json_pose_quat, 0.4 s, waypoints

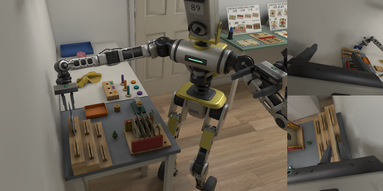R 574 -450 199, 32 42 -85, 78 -62 -1, 25. L 407 298 500, 76 -61 -23, -62 -78 1, 110. Base. Camera 1175 406 919, -69 -47 -55, -56 83 0
{"right": {"position": [0.574, -0.450, 0.199], "rotation": [0.125, -0.868, -0.415, -0.243], "gripper": 0.025}, "left": {"position": [0.407, 0.298, 0.500], "rotation": [0.207, 0.742, -0.257, 0.584], "gripper": 0.110}, "base": [0.000, 0.000, 0.000]}

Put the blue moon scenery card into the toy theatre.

{"right": {"position": [0.574, -0.445, 0.187], "rotation": [0.120, -0.867, -0.417, -0.247]}, "left": {"position": [0.407, 0.299, 0.500]}}
